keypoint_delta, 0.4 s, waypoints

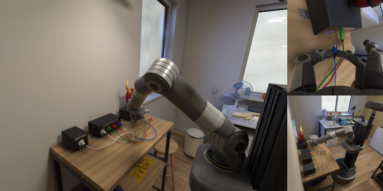R -18 449 997, 9 64 76, 59 -65 47, 5, tips 0 -16 157, 30 94 176, 0 12 159, -30 95 176. Base. Camera 1342, 1 25 97, 100 -5 0

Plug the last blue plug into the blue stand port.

R488497508519506491511511488t500518489i500500500m500472480r500500500 B500500500
